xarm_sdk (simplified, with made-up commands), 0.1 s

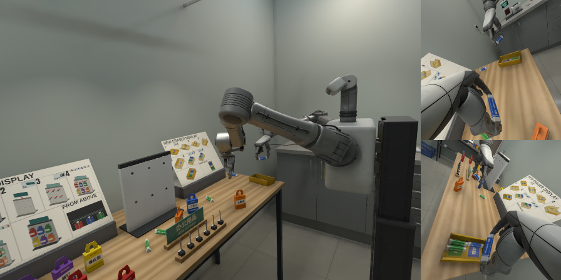R 543 -241 162, 0 0 -100, 62 79 0, 42, tips 12 11 134, 17 89 135, 7 48 67, -11 47 60. L 575 129 162, 0 0 -100, -39 92 0, 42, tips 12 -10 134, 17 -88 135, 7 -48 68, -11 -47 60. Base. Camera 1 1124 553, 57 -81 -17, -82 -56 -7
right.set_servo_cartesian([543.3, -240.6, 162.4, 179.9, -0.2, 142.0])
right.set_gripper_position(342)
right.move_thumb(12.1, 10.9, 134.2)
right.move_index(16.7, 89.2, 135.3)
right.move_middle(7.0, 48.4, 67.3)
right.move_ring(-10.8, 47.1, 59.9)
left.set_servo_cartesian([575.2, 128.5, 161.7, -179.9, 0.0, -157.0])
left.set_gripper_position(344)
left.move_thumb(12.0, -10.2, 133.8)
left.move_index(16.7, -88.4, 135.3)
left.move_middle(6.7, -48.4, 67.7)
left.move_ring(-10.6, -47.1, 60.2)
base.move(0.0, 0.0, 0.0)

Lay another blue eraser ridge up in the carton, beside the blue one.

right.set_servo_cartesian([548.1, -235.7, 164.9, 179.9, -0.2, 140.0])
right.set_gripper_position(220)
right.move_thumb(11.8, 21.3, 133.4)
right.move_index(16.9, 78.7, 134.9)
right.move_middle(7.0, 48.5, 67.2)
right.move_ring(-10.7, 47.1, 60.0)
left.set_servo_cartesian([575.4, 128.5, 161.1, -179.9, 0.0, -157.0])
left.set_gripper_position(222)
left.move_thumb(11.0, -21.2, 132.8)
left.move_index(17.3, -78.2, 134.8)
left.move_middle(6.7, -48.2, 68.0)
left.move_ring(-10.6, -46.4, 60.6)
base.move(0.0, -0.1, 0.0)
